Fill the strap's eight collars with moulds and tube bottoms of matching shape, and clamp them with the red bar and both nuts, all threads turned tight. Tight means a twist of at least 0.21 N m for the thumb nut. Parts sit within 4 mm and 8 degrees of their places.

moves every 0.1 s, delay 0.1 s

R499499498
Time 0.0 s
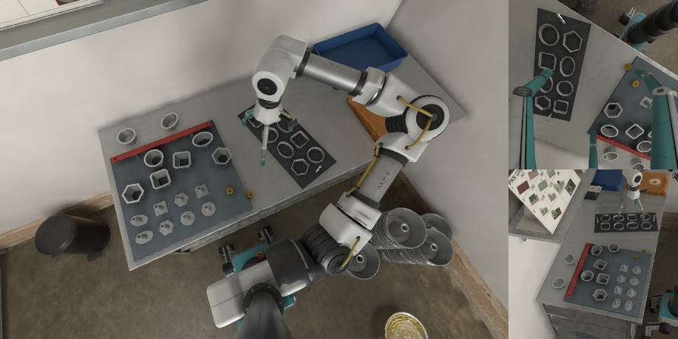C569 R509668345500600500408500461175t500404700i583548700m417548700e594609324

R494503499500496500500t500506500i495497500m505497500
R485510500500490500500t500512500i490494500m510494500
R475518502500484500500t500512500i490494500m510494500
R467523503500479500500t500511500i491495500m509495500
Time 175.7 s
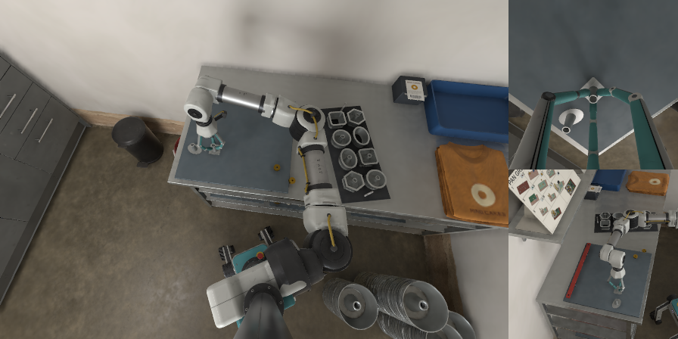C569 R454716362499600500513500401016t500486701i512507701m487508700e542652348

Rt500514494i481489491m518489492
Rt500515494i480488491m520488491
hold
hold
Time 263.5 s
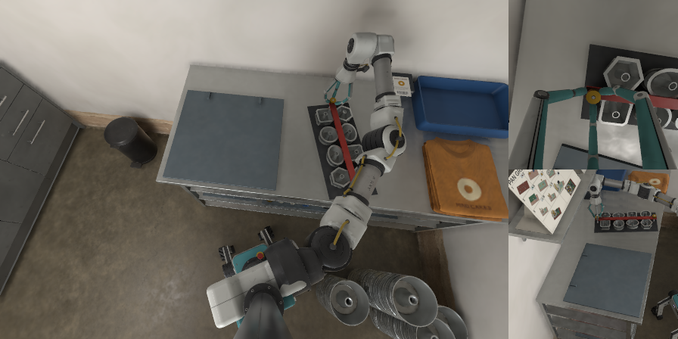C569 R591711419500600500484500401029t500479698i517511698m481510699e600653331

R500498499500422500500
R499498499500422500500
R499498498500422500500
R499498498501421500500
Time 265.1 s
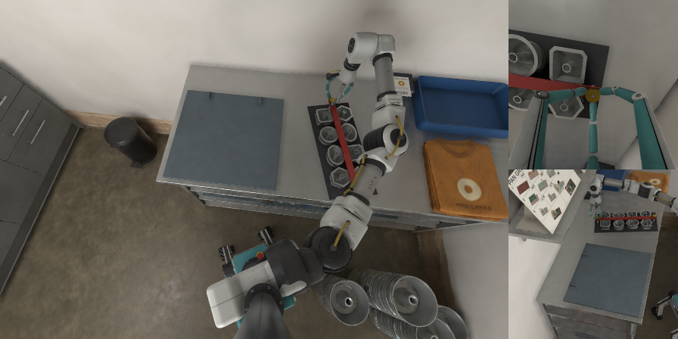C569 R592711420500600500525500597025t500479698i516510699m485509699e600651330

R499498498500563500500t500506499i490494497m509495497
R499498498500573500500
R498498498500577500500
R498498498500578500500
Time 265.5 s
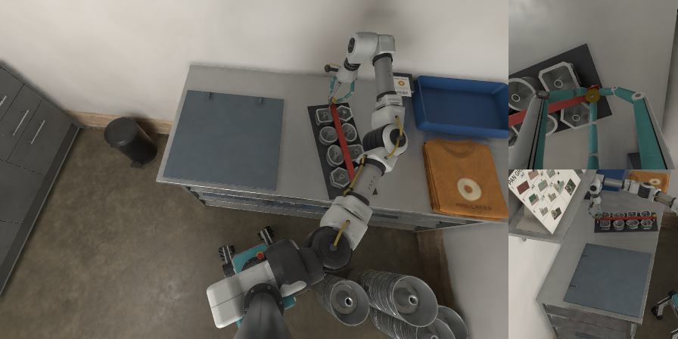C569 R592711420500600500576500565024t500480699i515509699m485509698e600652330

R498498498501578500500t500507498i490494496m510494497
R498498499501578500500t500509497i489492495m512493495
R499498499501578500500t500510497i487491495m514492495
R499498499500579500500t500510497i487490494m515491494
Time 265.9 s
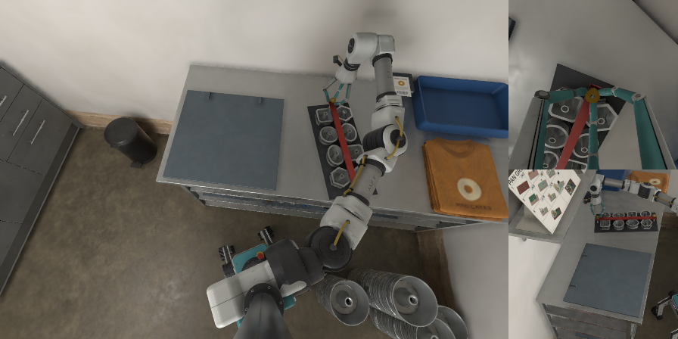C569 R591711419500600500599500487024t500480698i514510699m485509699e600652330

R499498500500579500500
R499498500500579500500
R499498500501578500500
R499498500501578499500
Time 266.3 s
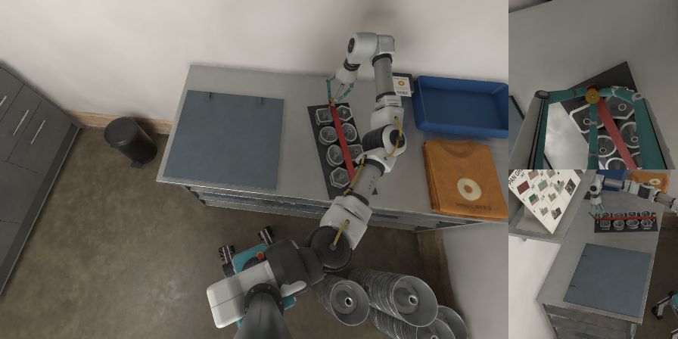C569 R591711419500600499557500418023t500481698i514510698m485509699e600653331

R500498500501578499500
R500498500500579500500
R500498500500579500500
R501498499500579500500
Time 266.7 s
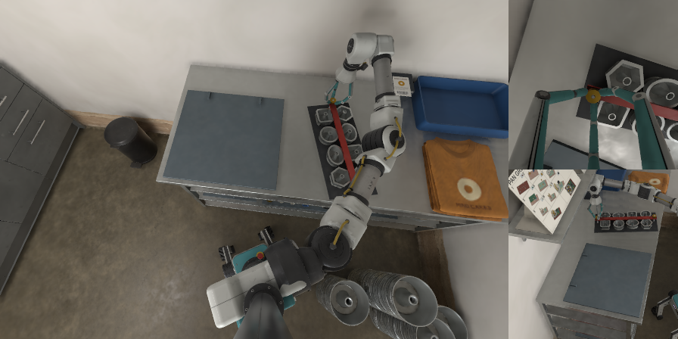C569 R591711420500600500477500403023t500482698i515511699m485510699e600653331

R501498499500579500500i485488494m514488494
R501498499501579499500
R501498499501579499500
R501498499500578499500
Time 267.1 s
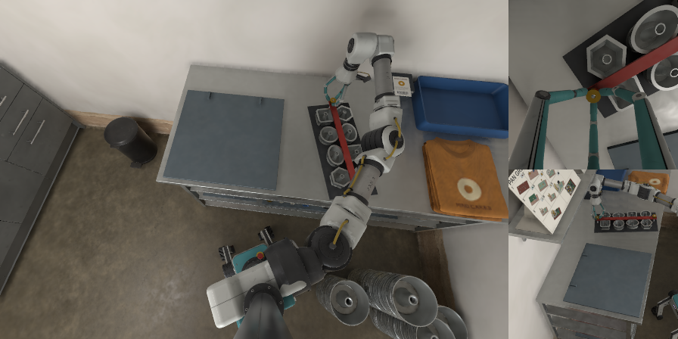C569 R591711420500600500412500452023t500481698i515510699m485509699e600654331

R501498498500578500500
R501498498500578500500
R501498498500579500500
R501498498500579500500i484490494m514490494
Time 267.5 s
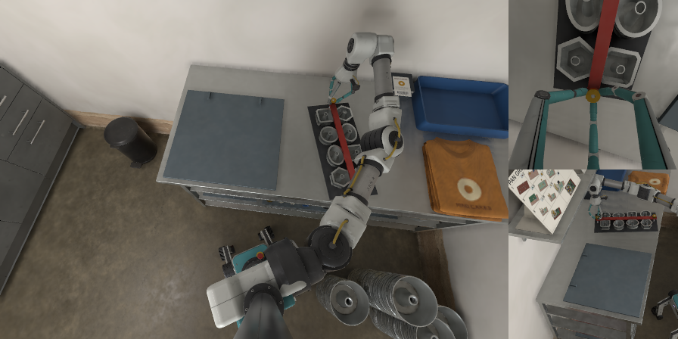C569 R591711420500600500405500532023t500481698i515510699m485509698e599654331

R501498498500579500500
R500498497500575500500
R500498497500555500500
R500498497500533500500
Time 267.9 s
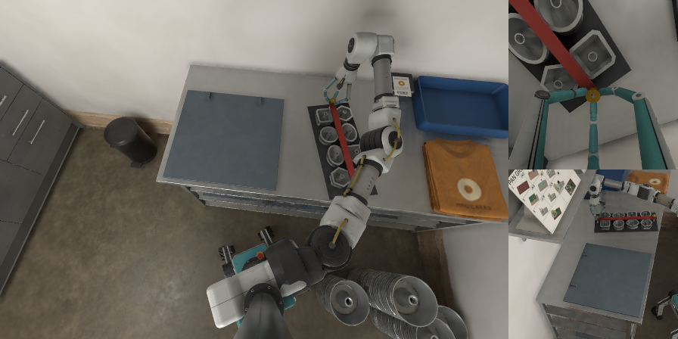C569 R591711420500600500459500591023t500481698i515510699m486509698e599655331

Rt500508498i486492495m511491496
Rt500509497i485491494m513490494
hold
Ri485490494
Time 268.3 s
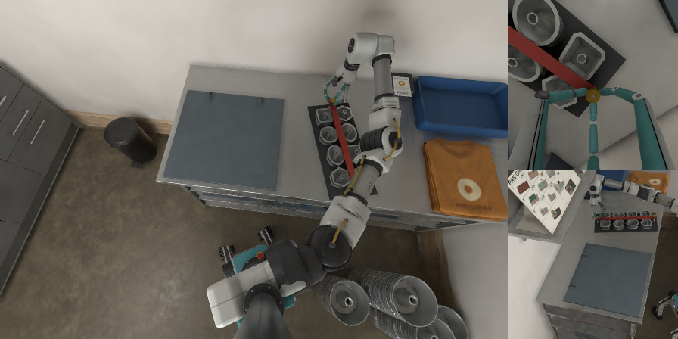C569 R592711420500600500478500597023t500481698i515510699m486509698e599655331

Rt500507498i488493496m510493496
Rt500502500i496498499m503498499
R499498498500496499500t500499500i501500500m499500500
R499498498501476499500t500499500i501500500m499500500
R499498498501454500500t500498500i501500500m499500500
R499498498500436500500
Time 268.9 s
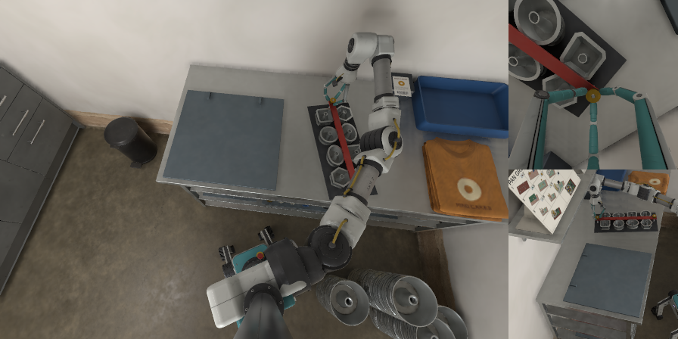C569 R591711420500600500473500596027t500479698i517511699m484510698e599655331

R499498498500427500500
R499498498500424500500t500501500
R499498498500422500500t500502500i499499499
R499498498500422500500
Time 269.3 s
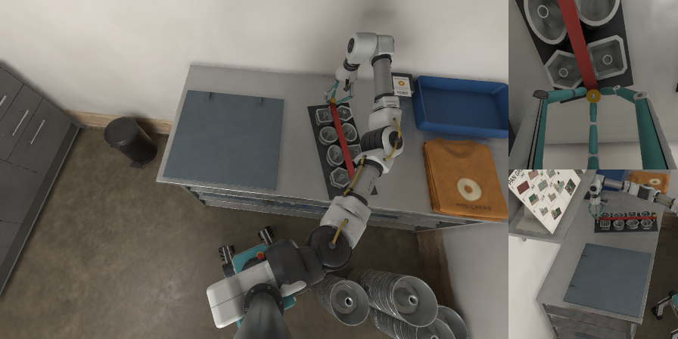C569 R591711420500600500416500555029t500478698i518512699m483510698e599655331

R499498498500422500500
R499498498500422500500
R499498498500422500500
R499498498501422500500m501501500
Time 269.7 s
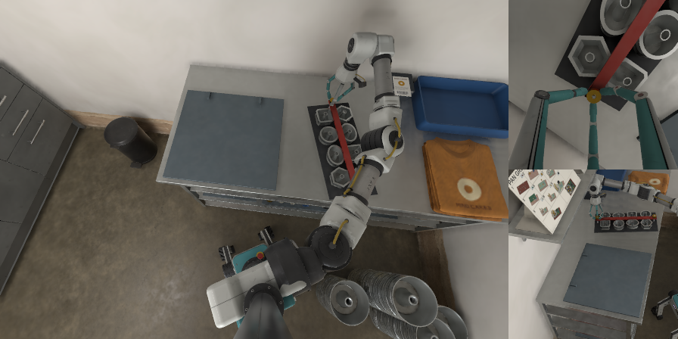C569 R591711420500600500403500475028t500480698i517512699m483510699e599654331

R499498498501422500500
R500498498501421500500i499498500
R499498497500421500500i500499500
R500498497500422499500
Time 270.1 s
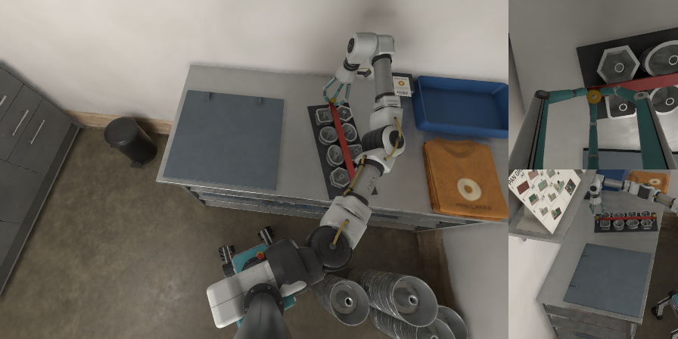C569 R591711420500600500453500412028t500480698i517512699m482510699e599653331

R499498498500422500500
R499498498500422500500
R499498498500422500500
R500498498500422500500m502499499
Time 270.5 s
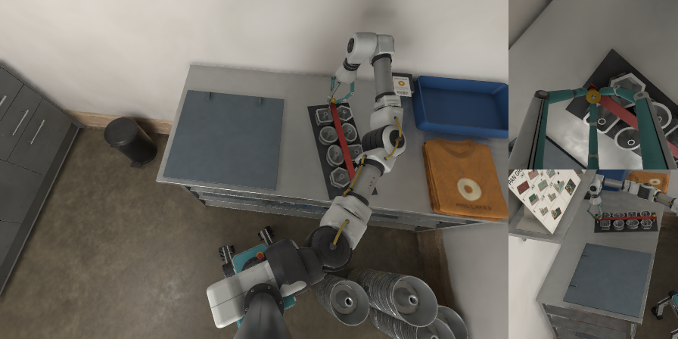C569 R591711419500600500534500406028t500480698i518511699m482511699e600653331

R499498498500422500500
R499498498500422500500
R499498498500422500500
R500498498500422500500m502500500
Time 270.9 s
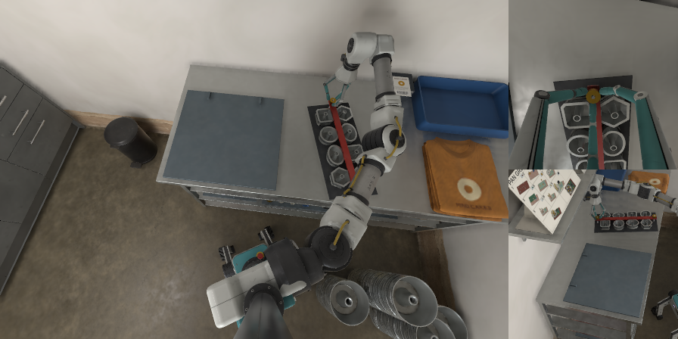C569 R591711419500600500592500462028t500480698i518511699m482510698e600652331

R499498498500422500500
R500498498500422500500
R499498498500422500500t500500501i500499501m499501501
R499498498500422500500t500502501i498498501m498501501
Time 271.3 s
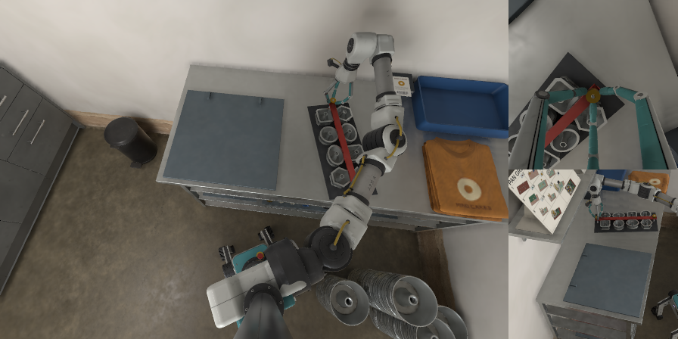C569 R591710419500600500590500543028t500480698i518511699m483510699e600652331

R499498498500425500500t500498501i497498501
R500498498500445500500t500502499i497498499m504497499
R499499498500471500500t500507497i491494496m511493496
R499499498500509500500t500513496i486490494m517490494
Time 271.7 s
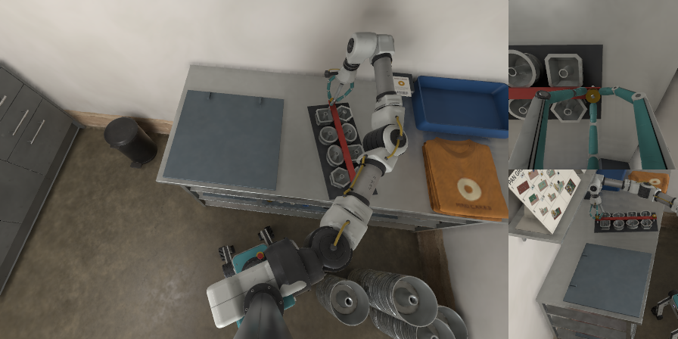C569 R591710419500600500534500594028t500479699i516511700m482511699e600652330

R499498497500541500500t500508498i491492496m510495497
R499498498500563500500
R499498498500573500500i490494496m507493497
R498498498501577500500
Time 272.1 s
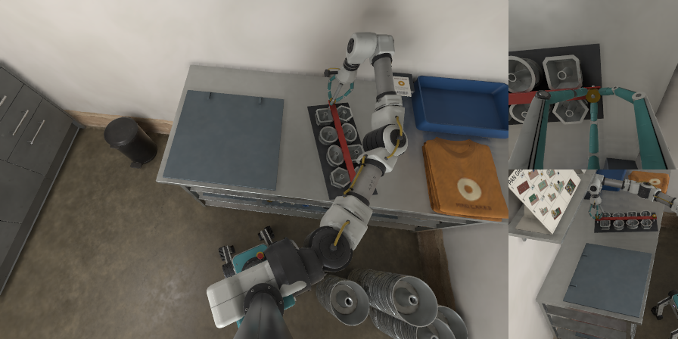C569 R591711419500600500555500583024t500481698i516510699m486510698e600652330

R498498498501578500500
R498498498501578500500
R499498498501578500500m509492497
R499498498500578500500m508493497
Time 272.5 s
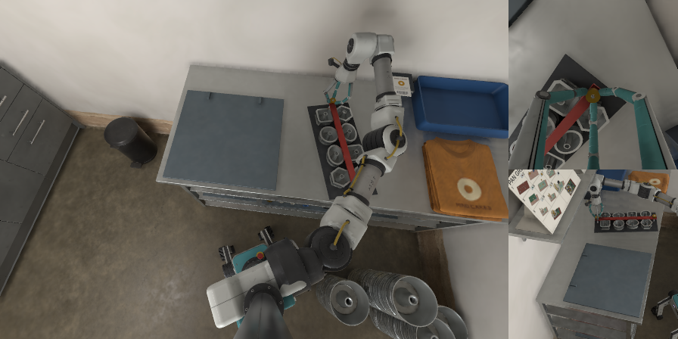C569 R591711419500600500599500516024t500481698i515510699m485510698e600652330

R499498499500579500500t500508498i489493496m510491496
R499498499500579500500t500510497i487492495m512490495
R499498499501579500500t500508498i489493496m510491496
R499498498501578500500t500509497i488491495m512490495
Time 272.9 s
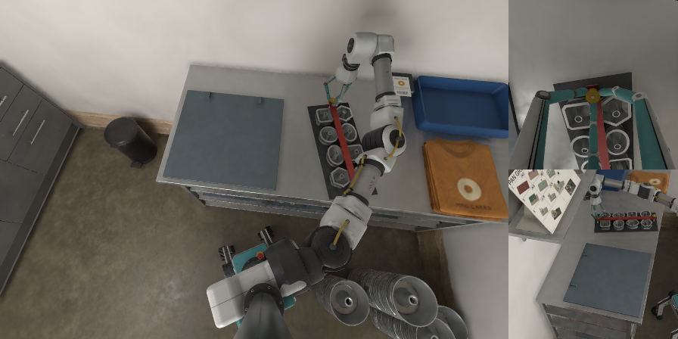C569 R591711419500600499578500438023t500481698i515511699m485509699e599653331

R499498499501578500500t500511497i486490495m514489495
R499498499500578500500
R499498499500579500500
R499498499500579500500i486490494m513489494e496498502
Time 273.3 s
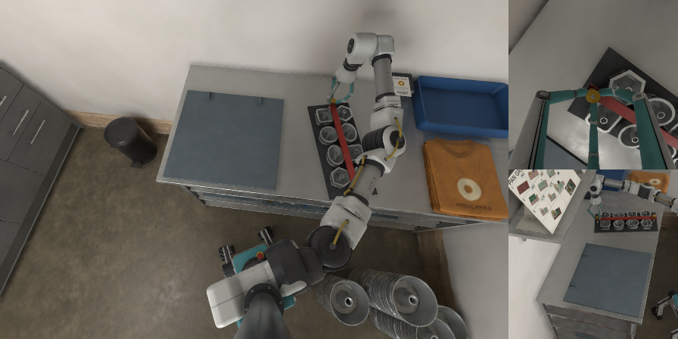C569 R591711419500600500507500400023t500482698i515511699m486510699e600653331

R500498498500579500500
R500498498500578500500
R500498498500578500500
R500498498500579500500t500508497i488492495m509490496
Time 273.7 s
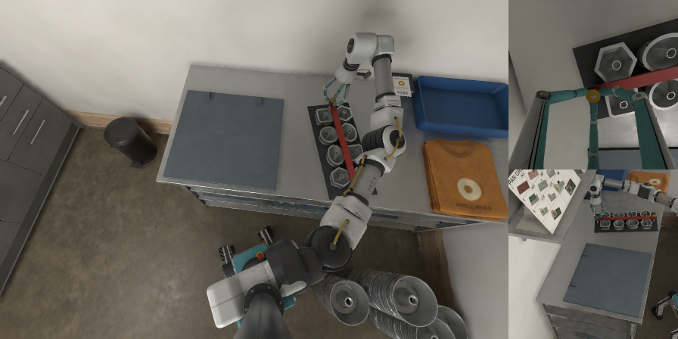C569 R591711419500600500430500428023t500482698i515510699m486510698e600653331

R500498498500579500500t500506498i490494497m506492497
R500498498500579500500
R500498498500578500500t500508498i489493496m509491496
R500498498500578500500t500507498i491494497m507492497
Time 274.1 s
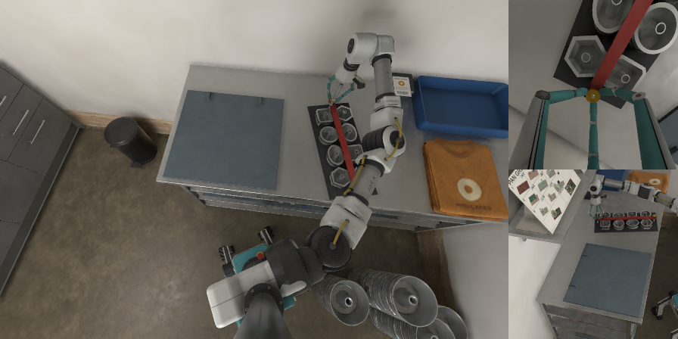C569 R591711419500600500400500504024t500481698i515510699m485509698e600654330

R500498498500578500500
R500498498500579500500
R500498498500575500500t500508498i489493496m509491496
R499498497500556500500t500507498i491494497m507492497
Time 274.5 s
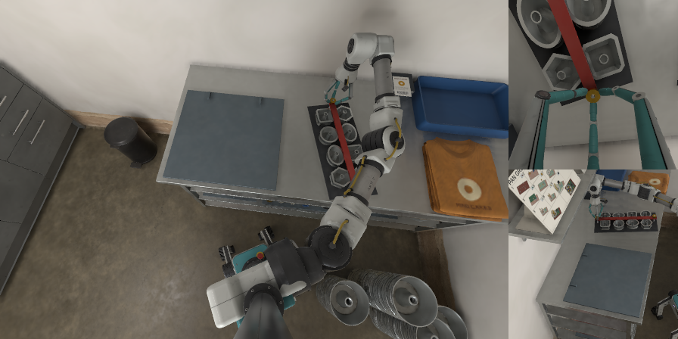C569 R591711419500600500435500576024t500481698i515510699m485509698e600654330

hold
R499498497
Rt500508498i490493496m509491496
Rt500509498i488492496m510490496
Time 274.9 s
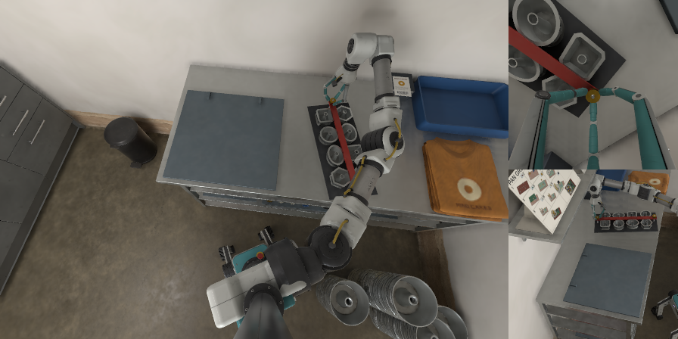C569 R591711419500600500478500598024t500481698i515510699m485509698e600654330

Rt500510497i486491495m512489495
R499498498500500500500t500508498i489493496m510491496
Rt500503499i497498499m503497499
R499498498500496500500t500499500i501500500m499500500
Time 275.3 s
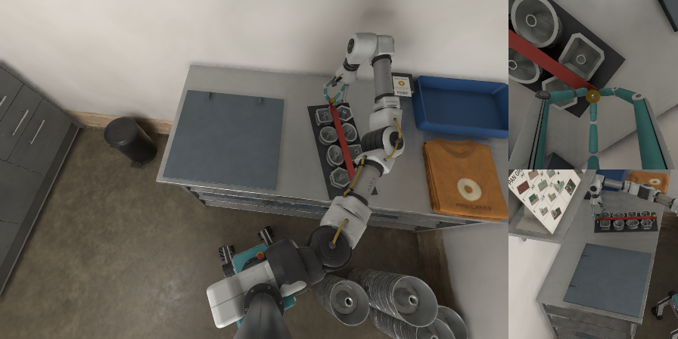C569 R591711419500600500479500598023t500481698i515511699m485509698e600655330

R499498498500476500500t500498500i501501500m499501500
R499498498500454500500t500498500i502501500m498501500
R499498498500435500500
R499498498500427500500t500499500
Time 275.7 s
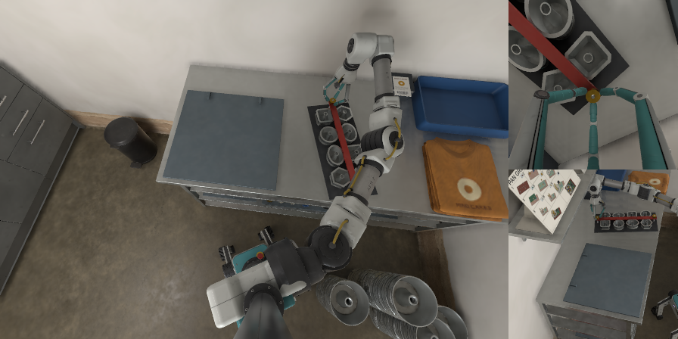C569 R591711419500600500454500589029t500479699i517512699m483510699e599654331

R499498498500423500500
R499498498500422500500t500501500
R499498498500422500500t500500501i502500500m499501500
R499498498501422500500m498501500
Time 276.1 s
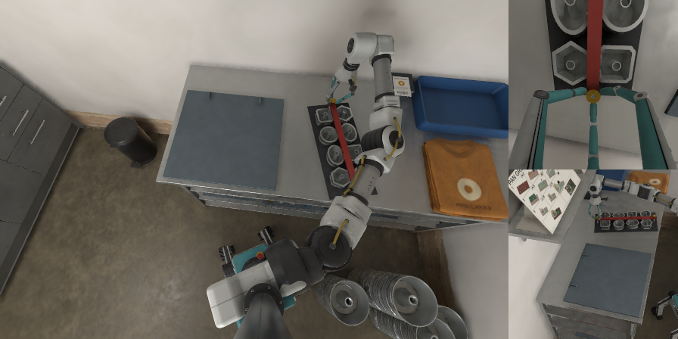C569 R591711419500600500404500527029t500479699i518512699m482511699e599654331

R499498498501421500500t500499500
R499498498500421500500t500499500i501500500
R500498498500421500500i501500500m499500500
R499499498500422500500t500499500
